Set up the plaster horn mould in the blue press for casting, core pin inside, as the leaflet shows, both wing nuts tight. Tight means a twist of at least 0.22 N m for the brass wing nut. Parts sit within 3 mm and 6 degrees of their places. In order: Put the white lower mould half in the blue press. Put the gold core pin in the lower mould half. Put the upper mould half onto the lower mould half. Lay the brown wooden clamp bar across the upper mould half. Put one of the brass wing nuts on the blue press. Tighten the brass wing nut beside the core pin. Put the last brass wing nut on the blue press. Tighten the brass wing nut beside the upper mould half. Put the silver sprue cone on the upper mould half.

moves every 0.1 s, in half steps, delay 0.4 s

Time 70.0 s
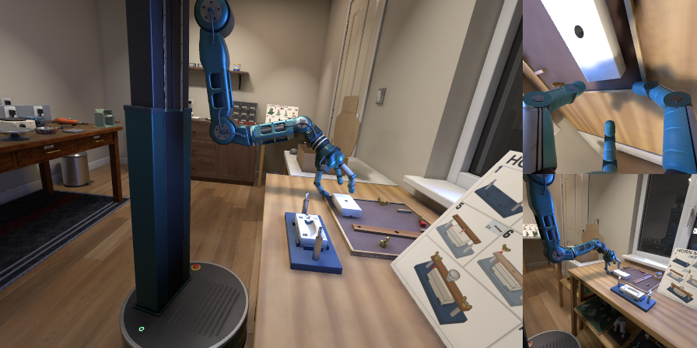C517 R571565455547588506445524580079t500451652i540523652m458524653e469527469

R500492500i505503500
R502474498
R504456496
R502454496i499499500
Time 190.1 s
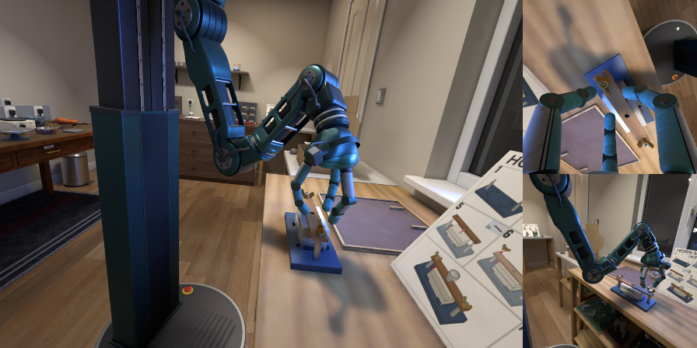C517 R533548366500600500454500589045t500469653i527515652m473515652e485535409

R494502492
R485500487
R476500487
R470500491
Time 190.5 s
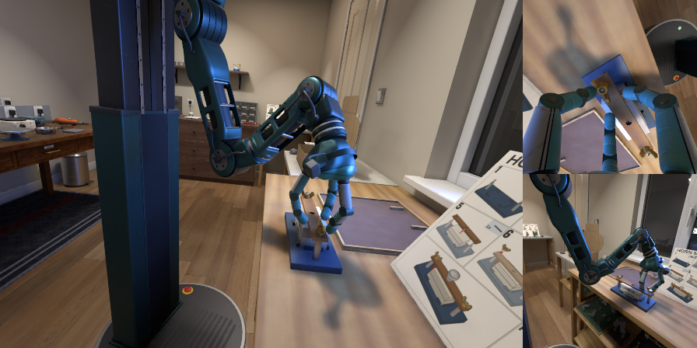C517 R533553366499600500454500589045t500469653i527515652m473515652e482536410

R464500501
R467500515t500502499
R475500527
R487500534
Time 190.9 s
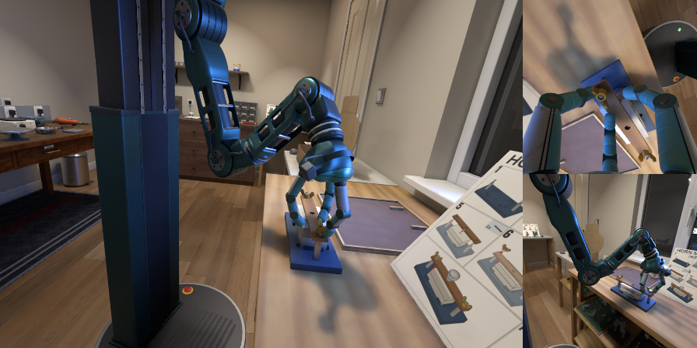C517 R531553364500600500454500589046t500468653i527515652m473515652e481537410

R501500536t500505499
R515500531
R527500523
R534500511t500503499
